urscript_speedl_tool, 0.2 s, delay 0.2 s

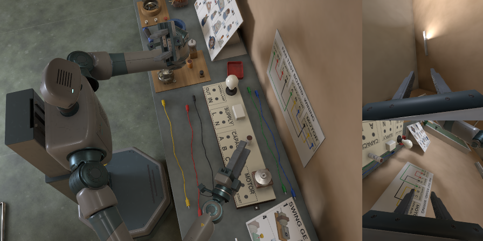R 133 1219 492, 48 -5 87, -28 -96 10, 54. L -140 840 669, -17 -69 -71, 10 70 -71, 54. Base. Camera 1555, -7 89 45, 100 8 0

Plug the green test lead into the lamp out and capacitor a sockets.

speedl(in_tool([-0.066, -0.007, 0.082, 0.08, -0.31, 0.30]), a=5) # right
rq_move(161) # right
speedl(in_tool([-0.101, 0.024, -0.059, 0.36, -0.58, -0.22]), a=5) # left
rq_move(161) # left
set_base([0.000, 0.000, 0.00])
